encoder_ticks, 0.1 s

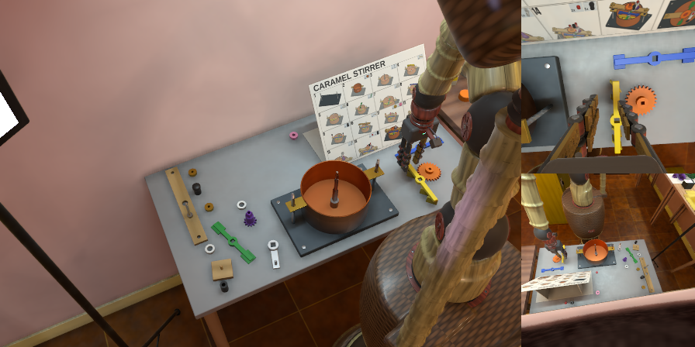R joints 40 16 43 101 1 20 -27, 384 -293 884, 0 1 -100, -25 -97 -1, 34. Torso joints 313. Camera -149 565 2067, 52 -31 -79, -59 -81 -7
2504,2233,2538,3193,2061,2277,1745,34,313

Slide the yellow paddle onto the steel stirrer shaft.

2527,2231,2539,3196,2053,2277,1730,34,313
